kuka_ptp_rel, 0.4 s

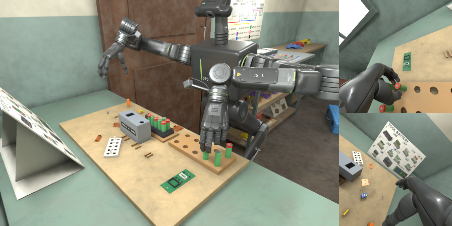R joints 122 64 -85 117 -99 86 -128, 488 -269 211, 0 0 -100, 100 0 0, 96, tips 15 -12 123, 21 106 124, 4 106 125, -13 107 122, -28 104 102. L joints 114 60 -100 124 60 -91 94, 487 275 84, 0 0 -100, -86 -50 0, 20, tips 15 -29 124, 24 -63 125, 6 -64 125, -10 -40 66, -22 -39 60. Torso joints 176. Base. Camera 952 608 468, -61 -67 -43, -74 68 -1

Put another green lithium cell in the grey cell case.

L: GRIP(7.4)
L: SET_thumb({thumb_x 0.1, thumb_y -3.6, thumb_z 0.0})
L: SET_index({index_x -0.9, index_y 5.5, index_z 0.1})
L: SET_middle({middle_x 0.0, middle_y 5.6, middle_z 0.0})
